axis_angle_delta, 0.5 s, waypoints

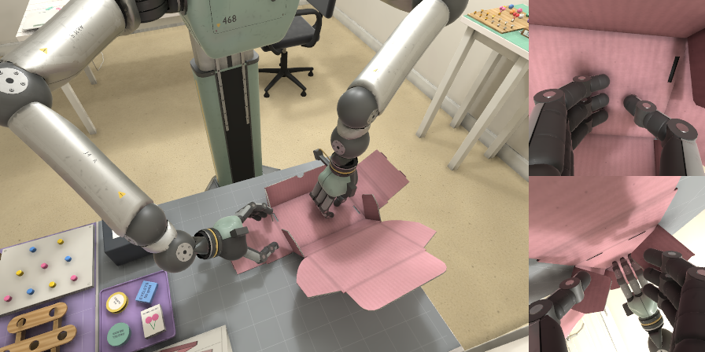R 519 -158 51, -10 85 -52, -93 11 36, 60, tips 0 -40 145, 23 38 146, 0 38 146, -23 38 146. L 513 37 19, 0 -1 -100, 2 100 -1, 16, tips 0 17 143, 23 -17 145, 0 -16 145, -23 -16 145. Base. Camera 846 -313 686, -58 27 -77, 45 89 -2

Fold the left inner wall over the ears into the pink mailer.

right position: 0.6 -0.3 -0.9; rotation: -0.02 -0.80 0.60 20.9; gripper: 6.0; thumb: 0.0 0.0 0.0; index: 0.0 0.0 0.0; middle: 0.0 0.1 0.0; ring: 0.0 0.0 0.0
left position: -0.1 0.3 -1.0; rotation: 0.88 0.47 0.06 0.6; gripper: 2.4; thumb: 0.0 0.5 0.2; index: 0.0 -0.2 0.1; middle: 0.0 -0.3 0.1; ring: 0.0 -0.3 0.1
base: -0.1 0.0 0.0
